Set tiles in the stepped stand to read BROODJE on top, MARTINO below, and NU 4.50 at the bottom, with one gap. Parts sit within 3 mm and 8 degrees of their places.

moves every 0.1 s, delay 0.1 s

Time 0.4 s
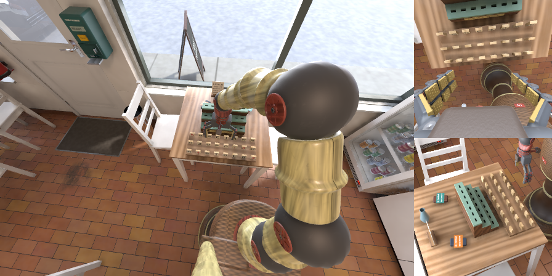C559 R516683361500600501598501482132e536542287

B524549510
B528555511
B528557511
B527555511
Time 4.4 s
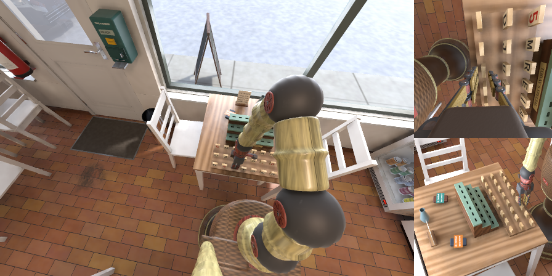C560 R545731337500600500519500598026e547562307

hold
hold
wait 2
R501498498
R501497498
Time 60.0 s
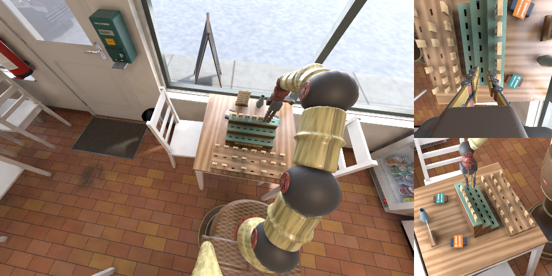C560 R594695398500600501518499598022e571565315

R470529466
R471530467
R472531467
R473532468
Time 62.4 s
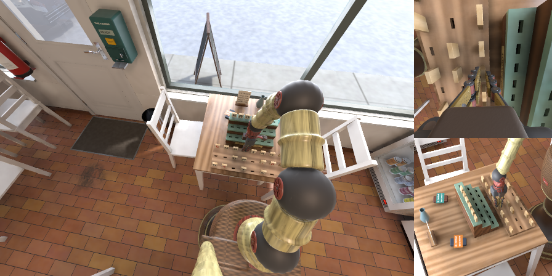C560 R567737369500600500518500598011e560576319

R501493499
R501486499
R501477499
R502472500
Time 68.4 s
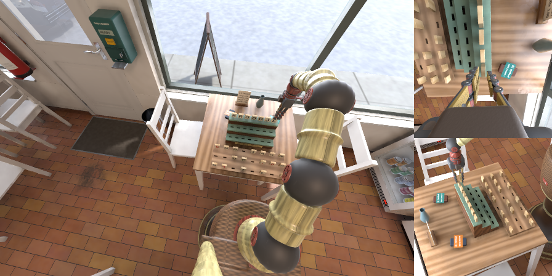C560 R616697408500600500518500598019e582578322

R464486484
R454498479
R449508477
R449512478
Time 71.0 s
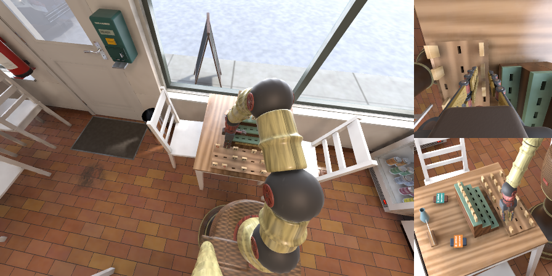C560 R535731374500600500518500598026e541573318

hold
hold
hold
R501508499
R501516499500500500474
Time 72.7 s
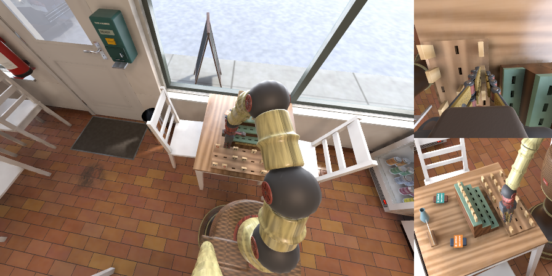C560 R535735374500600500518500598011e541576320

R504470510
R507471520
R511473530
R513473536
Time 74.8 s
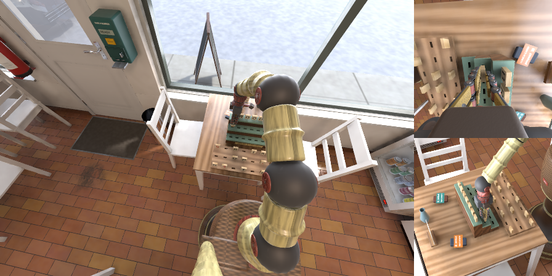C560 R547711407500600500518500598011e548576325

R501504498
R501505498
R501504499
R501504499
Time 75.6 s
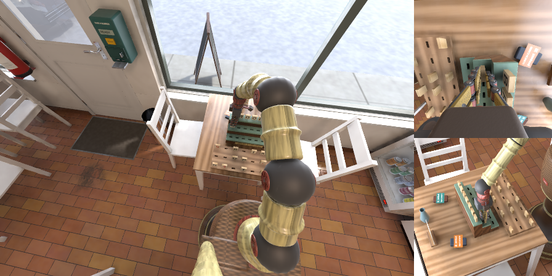C560 R547716407500600500518500598011e548579327

R501498499
hold
R501498499500500500510
R501498499500500500508
hold
Re500500506
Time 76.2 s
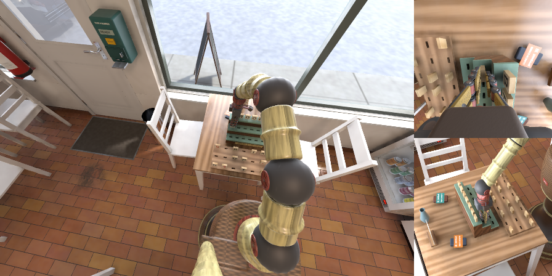C560 R547716407500600499518501598011e548579327

hold
hold
hold
R501494499
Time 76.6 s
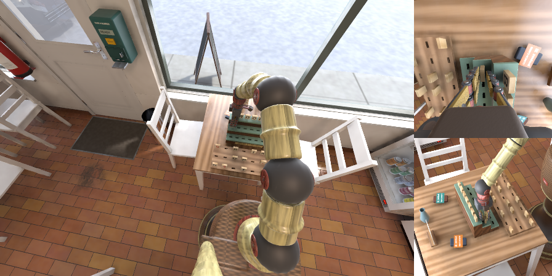C560 R547716407500600500518500598019e548579327

R501489499
R501481499
R501476498
R503469496
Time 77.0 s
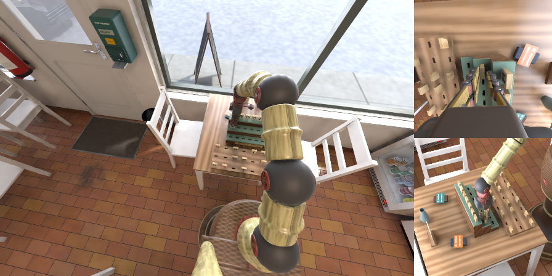C560 R547712407500600500518500598019e548576326

R507465493500500500507
R519468484
R530475474
R538489467
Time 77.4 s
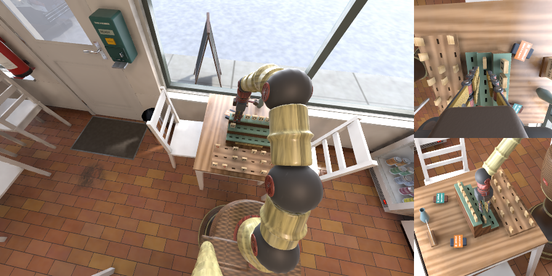C560 R552699403500600500518500598019e550568320

R540501465
R540512465
R539517466
R538520467
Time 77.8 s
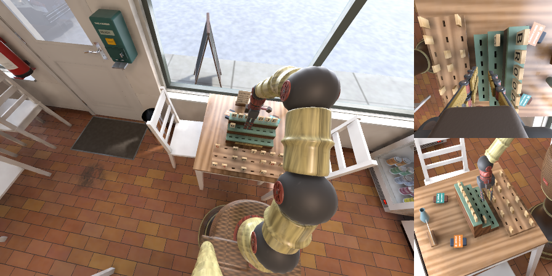C560 R567701390500600500518500598026e557561313

R537522467
R536524468500500500500
R535527468
R535529470
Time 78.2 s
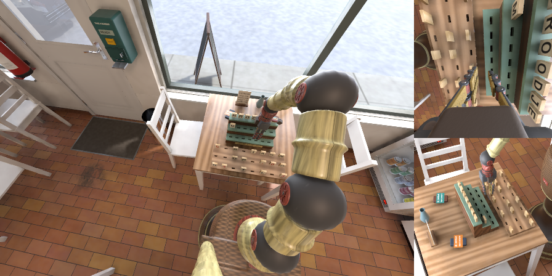C560 R582711377499600500518500598026e566562310

R533530471
R529530474
R524530477
R517524484
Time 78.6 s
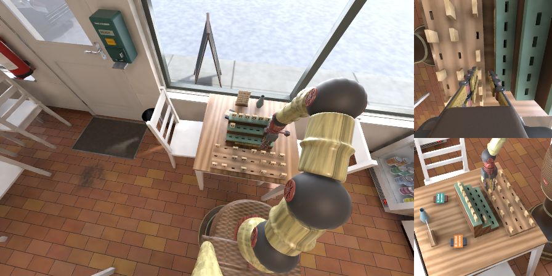C560 R594724366499600500518500598026e574567311

R510518491
R504509496
hold
hold
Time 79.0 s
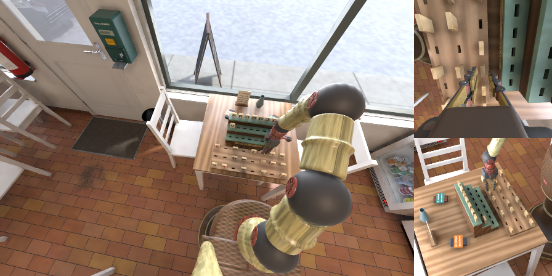C560 R598731363500600500518500598026e579572313

hold
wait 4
R499498499
hold
hold
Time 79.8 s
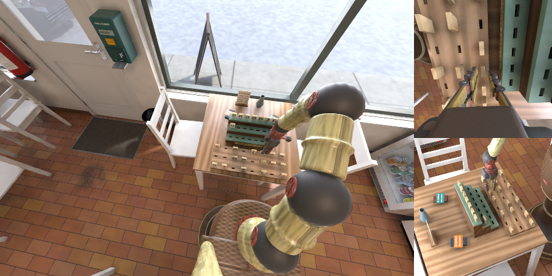C560 R598731363500600500518500598026e579572313

hold
R500508499
R500516499500500500474
R499517499
R500508501
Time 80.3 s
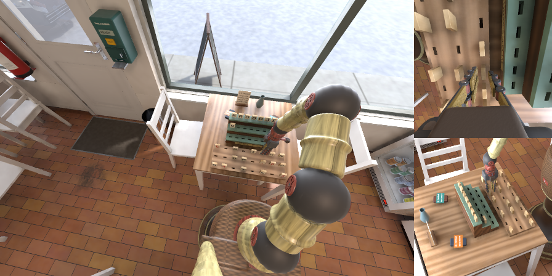C560 R598736363500600500518501598026e579575315

R500502499
hold
hold
hold
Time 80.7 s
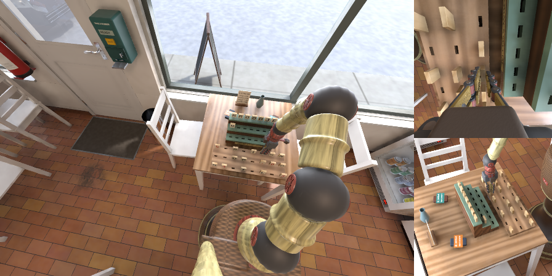C560 R598737363500600500518500598012e580577316

hold
hold
R499493499
R499486499
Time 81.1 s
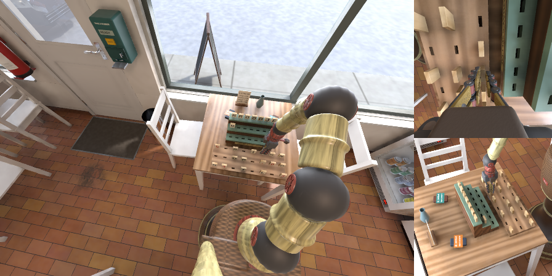C560 R598737363500600500518500598011e580577315

R500477499
R499472501
R493468507
R485468515
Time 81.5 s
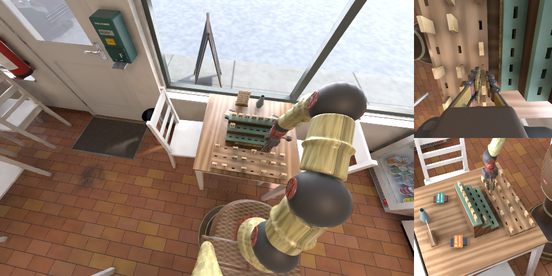C560 R598728364500600500518500598011e578571312

R477470524
R471473530
R467478533
R466480535
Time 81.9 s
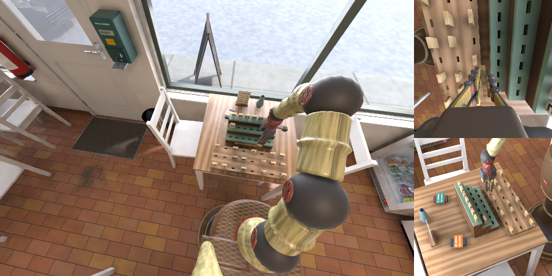C560 R588717374500600500518500598011e571566311

R466482534
R466483535
R466486535
R466487535
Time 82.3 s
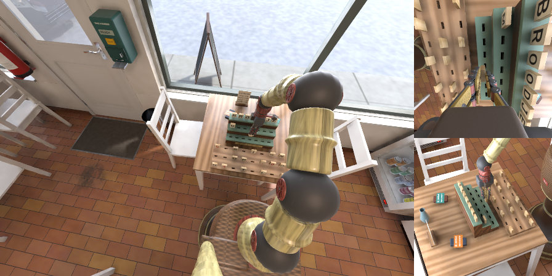C560 R574710388500600499518500598011e563566315

R467490533
R470493531
R477499524
R484503516
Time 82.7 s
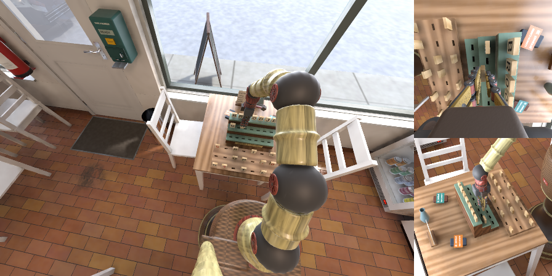C560 R561707402500600499518501598011e556570321

R493505507
R498504502
hold
hold
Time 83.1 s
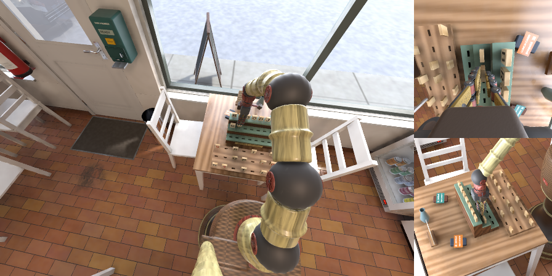C560 R558710405500600500518500598011e554574323

hold
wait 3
R502498498
hold
hold
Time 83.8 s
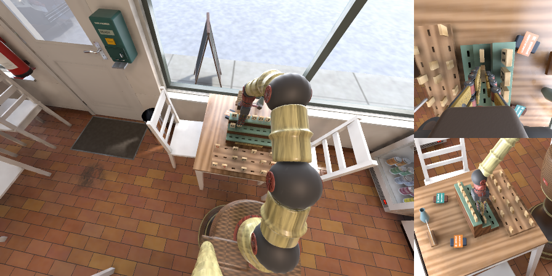C560 R558710405500600500518500598011e554574324

hold
hold
R501501499
R501503499
R501505498
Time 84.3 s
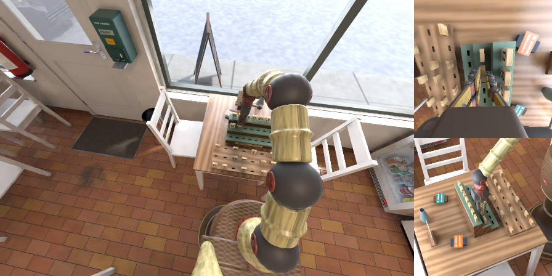C560 R558710405500600500518500598011e554574324

R501504499
R501504498
R500504499
R500504498
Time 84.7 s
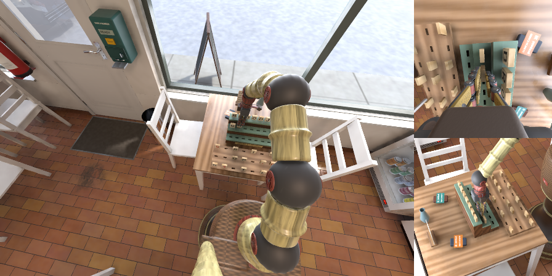C560 R558713405500600500518500598011e554575324

R500504499
R501504499
R501505499
R501503498
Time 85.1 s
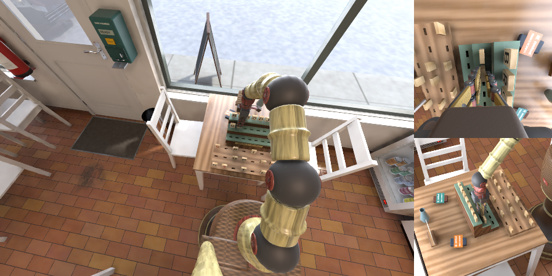C560 R558715405500600500518500598011e554577325

R501501498
hold
hold
R501498499500500500510
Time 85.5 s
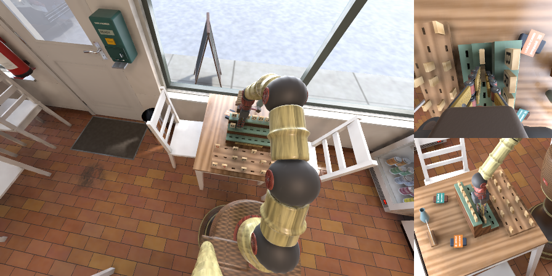C560 R558716405500600500518500598011e554577326

R501498499500500500508
hold
hold
hold
R500498499
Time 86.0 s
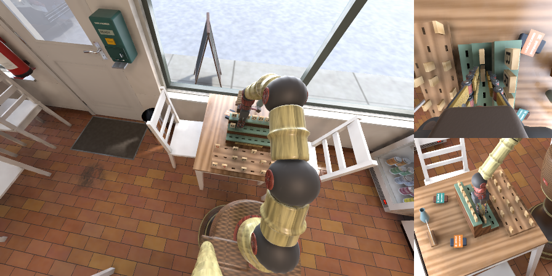C560 R558716405500600500518500598021e554578326

R500496499
R500491499
R501484499
R501478499
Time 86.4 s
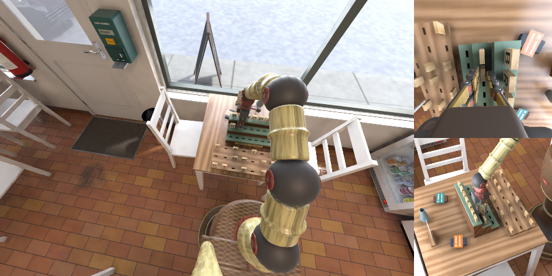C560 R558715405500600500518500598019e554577325

R501473496
R499467492
R497474480500500500507
R494491465
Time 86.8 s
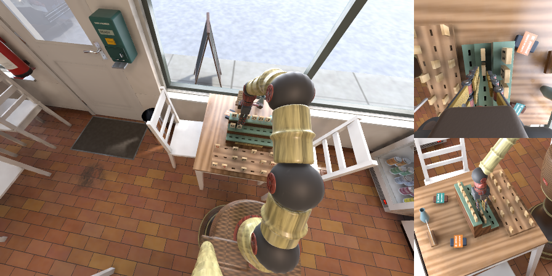C560 R558705404500600500518500598019e554570321

R492512455
R492526455
R493534459
R493538462
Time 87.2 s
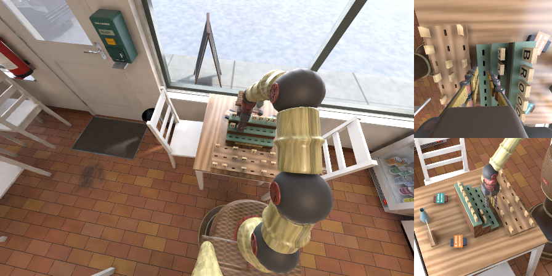C560 R555708389500600501518499598026e552564315

R494538466
R495536469
R496530476
R498523485
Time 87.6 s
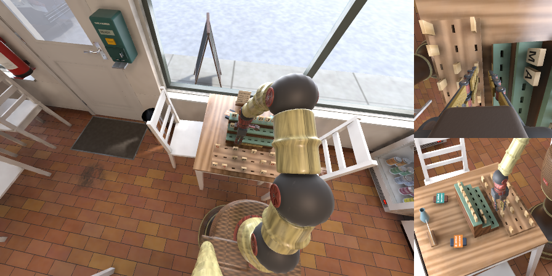C560 R552724375500600500518500598026e551568316

R499513492
R501505496
hold
R501498499
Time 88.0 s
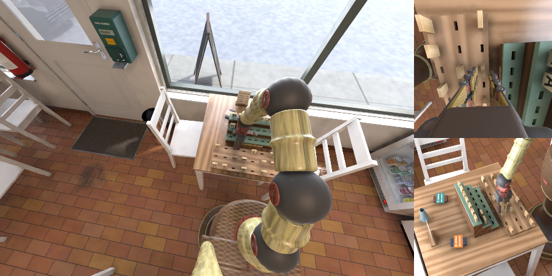C560 R551731371500600500518500598026e551572317

hold
R500503499
R500512499
R501516499500500500474
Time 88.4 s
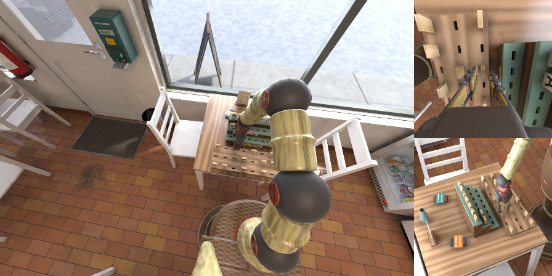C560 R551732371500600500518500598026e551572318

R501512500
R501505499
hold
hold
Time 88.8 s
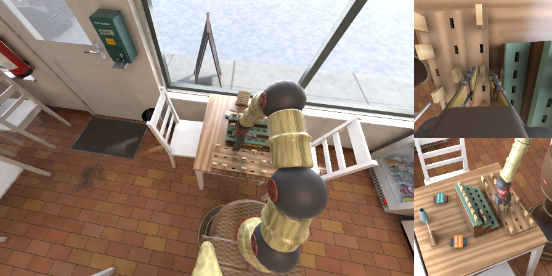C560 R551737371500600500518500598025e551576320

hold
hold
hold
hold
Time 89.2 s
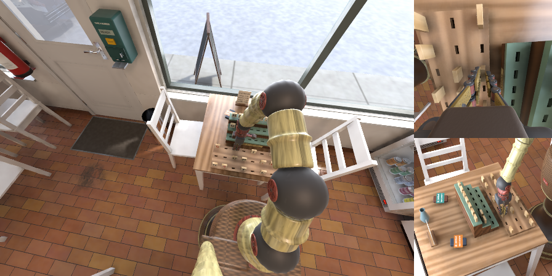C560 R551737371500600500518500598012e551576321

R501492499
R501486499
R501477500
R501472501
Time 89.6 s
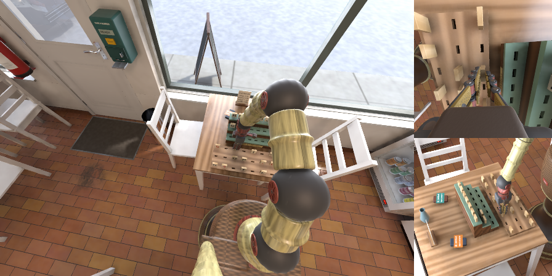C560 R551734371500600500518500598011e551574319

R505466508
R510465515
R515464525
R518465531
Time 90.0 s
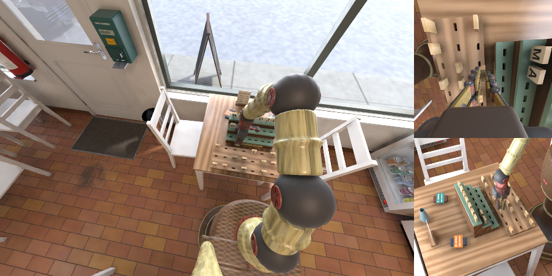C560 R554721376500600500518500598011e552567315

R521467535
R522469537
R522471538
R522476538
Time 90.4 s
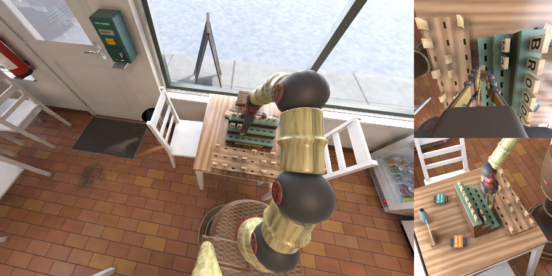C560 R562708390500600500518501598011e555565315

R520488533
R516501525
R509513513
R503517504
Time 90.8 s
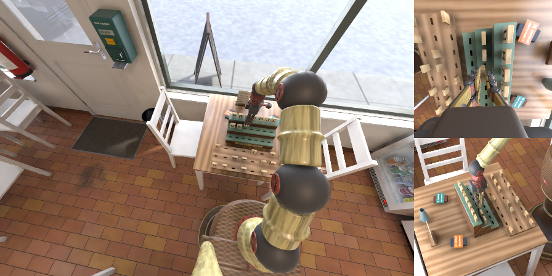C560 R569705403500600499518501598011e559570320

R500513498
hold
hold
hold
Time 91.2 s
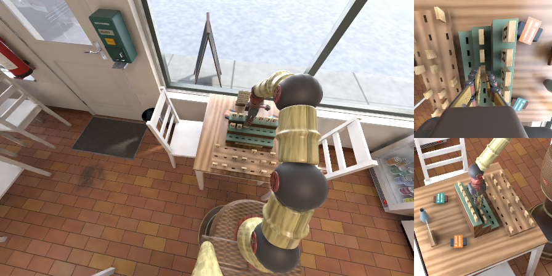C560 R569710403500600500518500598011e560573322

R501499499
R501501499
R501503498
R501504498
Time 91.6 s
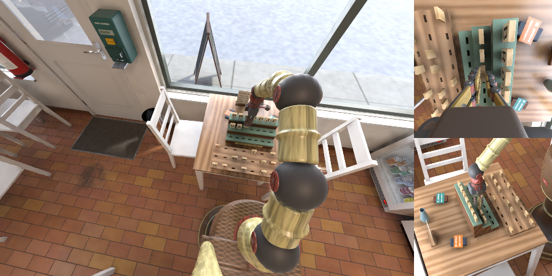C560 R569710403500600500518500598011e560574322

R501504498
R501504499
R501505499
R500505499
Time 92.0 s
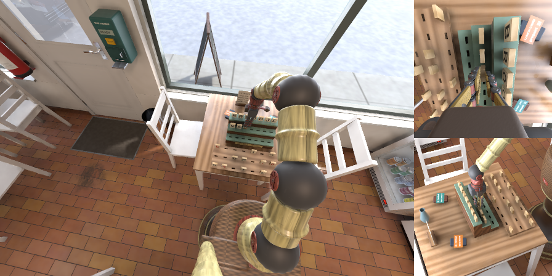C560 R569713403500600500518500598011e560575323

R500504498
R500504498
R501504498
R501503499
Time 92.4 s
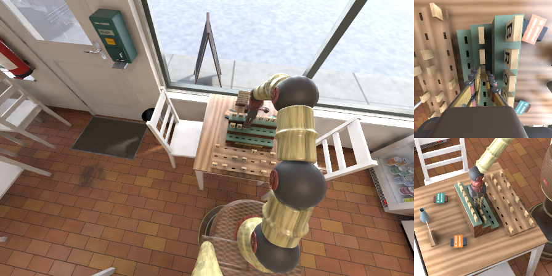C560 R569715403500600500518500598011e560576324

R501501499
hold
hold
hold
R501498499500500500510
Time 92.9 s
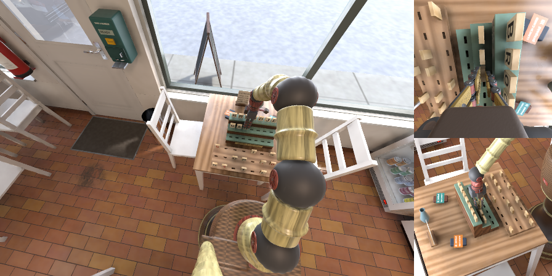C560 R569716403500600500518500598011e560577325

R501498499500500500508
hold
hold
hold
hold
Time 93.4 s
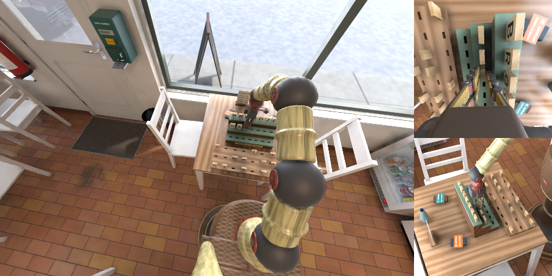C560 R569716403500600500518500598019e560577325

R500496499
R500492499
R501485499
R501479499
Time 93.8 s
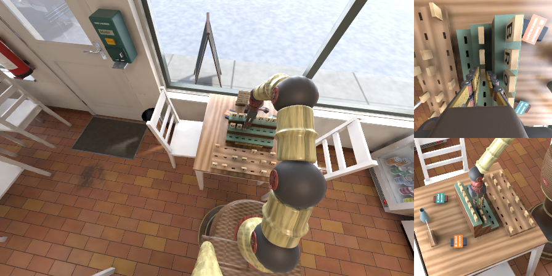C560 R569715403500600500518500598019e560577324

R501472497
R500466493
R499465484500500500507
R497471468
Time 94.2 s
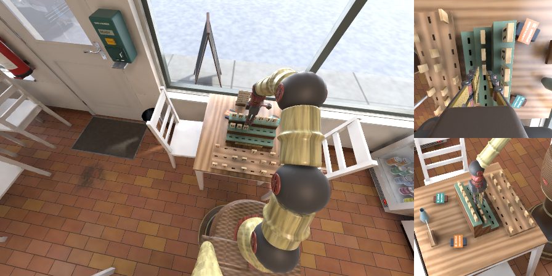C560 R569703401500600500518500598019e559570320

R495482454
R495495447
R495507446
R495515448
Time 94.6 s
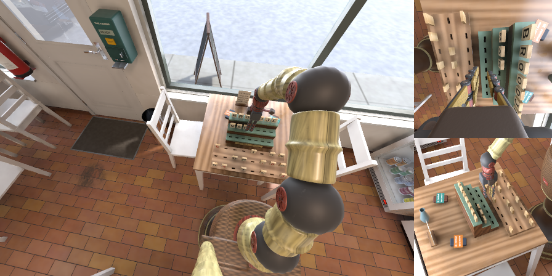C560 R567698384500600501518499598025e558558309

R495518449
R495521449
R495523450
R495526452
